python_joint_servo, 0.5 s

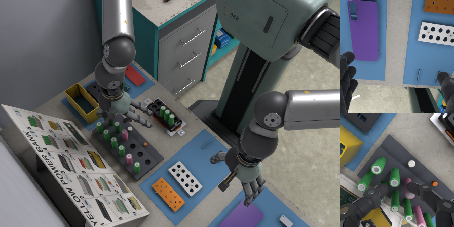R joints 114 16 -123 86 -65 25 24, 587 -107 93, -1 0 -100, -71 71 0, 28, tips 0 -24 145, 23 102 129, 0 22 147, -23 102 130. L joints 133 46 -130 114 -72 23 -119, 490 278 156, 0 0 -100, -1 -100 0, 123, tips 0 71 145, 23 -69 147, 0 -69 147, -23 -69 147. Torso joints 706. Base. Camera 853 336 968, -40 -34 -85, -72 69 6
right.servo_j([1.989, 0.275, -2.152, 1.498, -1.139, 0.436, 0.413])
right.gripper.move(0.028)
right.move_thumb(0.000, -0.024, 0.145)
right.move_index(0.023, 0.102, 0.129)
right.move_middle(0.000, 0.022, 0.147)
right.move_ring(-0.023, 0.102, 0.130)
left.servo_j([2.314, 0.794, -2.272, 1.982, -1.252, 0.400, -2.076])
left.gripper.move(0.123)
left.move_thumb(0.000, 0.071, 0.145)
left.move_index(0.023, -0.069, 0.147)
left.move_middle(0.000, -0.069, 0.147)
left.move_ring(-0.023, -0.069, 0.147)
torso.move(0.706)
base.move(0.000, 0.000, 0.000)

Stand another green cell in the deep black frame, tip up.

right.servo_j([1.943, 0.267, -2.165, 1.469, -1.115, 0.407, 0.407])
right.gripper.move(0.027)
right.move_index(0.023, 0.102, 0.130)
right.move_middle(0.000, 0.021, 0.147)
right.move_ring(-0.023, 0.103, 0.129)
left.gripper.move(0.122)
